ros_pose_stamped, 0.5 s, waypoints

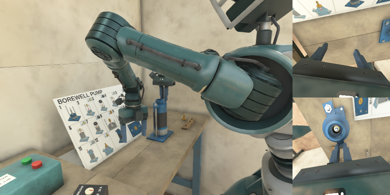R 446 -197 194, 1 -2 -100, 100 -2 1, 12. L 439 94 100, 1 -1 -100, -39 -92 0, 82. Base. Camera 37 639 410, 52 -83 -22, -85 -52 -3
right_pose: {position: {x: 0.4465, y: -0.1966, z: 0.1936}, orientation: {x: 0.714, y: 0.700, z: -0.004, w: 0.012}}
right_gripper: {position: 0.0118}
left_pose: {position: {x: 0.4387, y: 0.0939, z: 0.0996}, orientation: {x: 0.980, y: -0.197, z: 0.005, w: 0.002}}
left_gripper: {position: 0.0816}
base: {forward: 0.0000, left: 0.0000, turn_left: 0.000}

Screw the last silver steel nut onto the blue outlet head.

right_pose: {position: {x: 0.4464, y: -0.1967, z: 0.1956}, orientation: {x: 0.796, y: 0.606, z: 0.000, w: 0.012}}
right_gripper: {position: 0.0000}
left_pose: {position: {x: 0.4388, y: 0.0941, z: 0.0999}, orientation: {x: 0.980, y: -0.197, z: 0.005, w: 0.002}}
base: {forward: -0.0002, left: 0.0000, turn_left: 0.000}
